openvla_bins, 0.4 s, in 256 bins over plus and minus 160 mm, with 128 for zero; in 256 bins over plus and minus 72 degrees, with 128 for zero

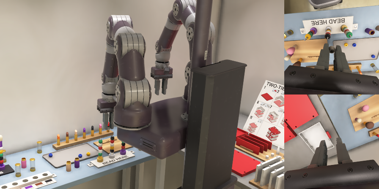R 89 -13 2075, -5 95 32, -93 8 -37, 26. L -146 137 1865, -6 94 32, -91 8 -40, 16. Base. Camera 902, 5 -94 -33

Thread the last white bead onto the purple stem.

128 128 128 128 128 128 70 174 124 149 128 125 127 29 128 128 128
